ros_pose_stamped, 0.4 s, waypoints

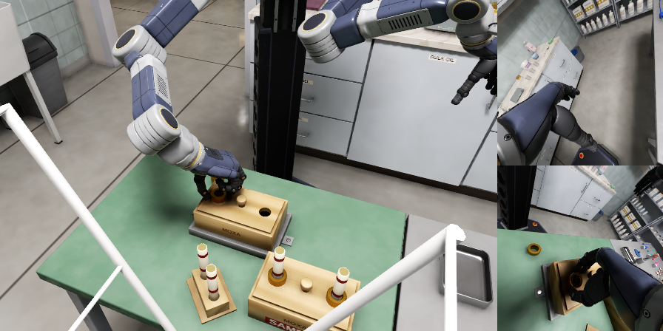R 505 -261 98, 0 0 -100, -31 95 0, 41, tips 15 19 124, 24 75 126, 7 75 126, -10 40 66, -21 39 59. L 448 315 255, 4 -2 -100, 20 -98 3, 96, tips 15 12 123, 21 -106 124, 4 -106 125, -13 -107 122, -28 -104 102. Base. Camera 1086 -282 682, -74 11 -66, 14 99 1
right_pose: {position: {x: 0.5053, y: -0.2611, z: 0.0983}, orientation: {x: -0.155, y: 0.988, z: -0.002, w: 0.000}}
right_gripper: {position: 0.0410}
right_thumb: {thumb_x: 0.0147, thumb_y: 0.0189, thumb_z: 0.1243}
right_index: {index_x: 0.0242, index_y: 0.0751, index_z: 0.1258}
right_middle: {middle_x: 0.0065, middle_y: 0.0746, middle_z: 0.1257}
right_ring: {ring_x: -0.0097, ring_y: 0.0399, ring_z: 0.0662}
right_little: {little_x: -0.0210, little_y: 0.0394, little_z: 0.0591}
left_pose: {position: {x: 0.4481, y: 0.3155, z: 0.2551}, orientation: {x: 0.995, y: 0.101, z: 0.017, w: 0.013}}
left_gripper: {position: 0.0960}
left_thumb: {thumb_x: 0.0150, thumb_y: 0.0120, thumb_z: 0.1231}
left_index: {index_x: 0.0211, index_y: -0.1057, index_z: 0.1242}
left_middle: {middle_x: 0.0040, middle_y: -0.1062, middle_z: 0.1253}
left_ring: {ring_x: -0.0126, ring_y: -0.1069, ring_z: 0.1215}
left_little: {little_x: -0.0282, little_y: -0.1044, little_z: 0.1022}
base: {forward: 0.0000, left: 0.0000, turn_left: 0.000}

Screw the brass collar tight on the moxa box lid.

right_pose: {position: {x: 0.5049, y: -0.2611, z: 0.0893}, orientation: {x: -0.236, y: 0.972, z: -0.001, w: 0.000}}
right_gripper: {position: 0.0292}
right_thumb: {thumb_x: 0.0147, thumb_y: 0.0239, thumb_z: 0.1243}
right_index: {index_x: 0.0241, index_y: 0.0682, index_z: 0.1258}
right_middle: {middle_x: 0.0065, middle_y: 0.0686, middle_z: 0.1257}
right_ring: {ring_x: -0.0097, ring_y: 0.0399, ring_z: 0.0655}
right_little: {little_x: -0.0208, little_y: 0.0394, little_z: 0.0589}
left_pose: {position: {x: 0.4480, y: 0.3155, z: 0.2554}, orientation: {x: 0.995, y: 0.101, z: 0.017, w: 0.014}}
base: {forward: -0.0001, left: 0.0001, turn_left: 0.000}
